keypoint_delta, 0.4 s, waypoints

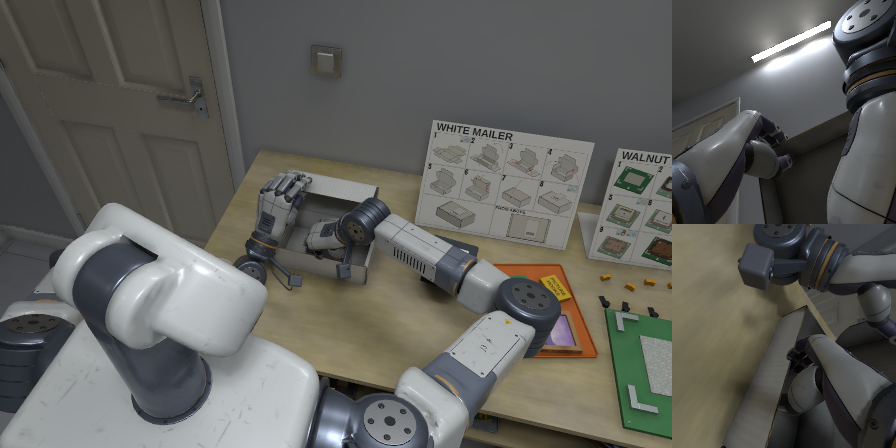R -2 873 724, 15 96 24, -94 6 35, 44, tips 15 17 124, 21 76 125, 4 76 126, -12 77 122, -28 78 109. L -55 705 788, 52 -7 85, 1 100 7, 4, tips 15 -38 124, 21 -57 125, 4 -56 125, -13 -56 123, -27 -53 109. Base. Camera 894, 1 72 69, 100 -2 0

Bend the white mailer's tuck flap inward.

R500514502511498495503503498t500500500i500508501m500500500r500500500l500500500 L502503504499535502499472499t500513500i499480500m501481499r500484498l500481500 B500500500
